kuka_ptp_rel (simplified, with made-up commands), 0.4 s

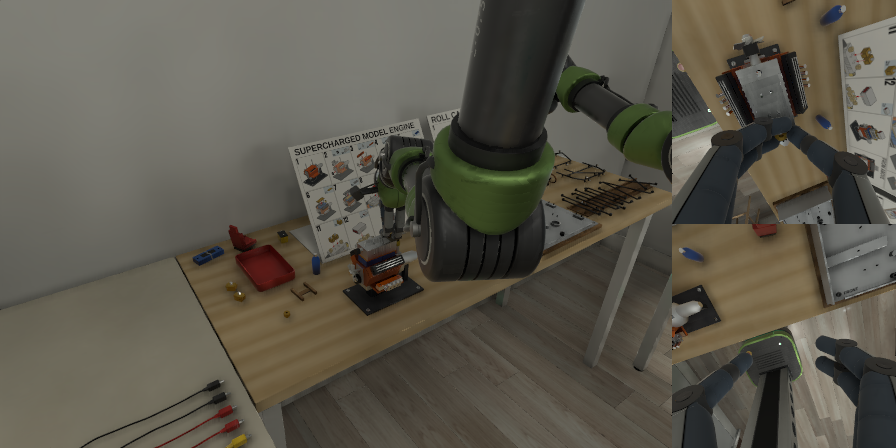R joints 18 -3 104 41 -102 94, 444 -267 1011, 0 0 -100, -24 -97 0, 65, tips 0 -42 145, 12 40 146, -12 40 146. L joints -30 5 81 -9 -35 -167, 540 -27 940, 18 -9 -98, 91 -37 20, 0, tips 0 11 146, 12 -1 143, -12 -11 147. Torso joints 837. Base. Camera -102 480 1421, 75 -44 -50, -52 -85 -3

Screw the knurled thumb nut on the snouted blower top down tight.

R: PTP_REL {A1 0.04, A2 0.04, A3 -0.07, A4 0.01, A5 -0.01, A6 -0.04}
R: GRIP(65.4)
L: PTP_REL {A1 -5.01, A2 5.74, A3 -5.12, A4 -24.83, A5 -22.92, A6 47.74}
L: GRIP(15.1)
L: SET_thumb({thumb_x 0.0, thumb_y 7.7, thumb_z 0.0})
L: SET_index({index_x 0.0, index_y -12.9, index_z 2.0})
L: SET_middle({middle_x 0.0, middle_y -5.6, middle_z 0.2})
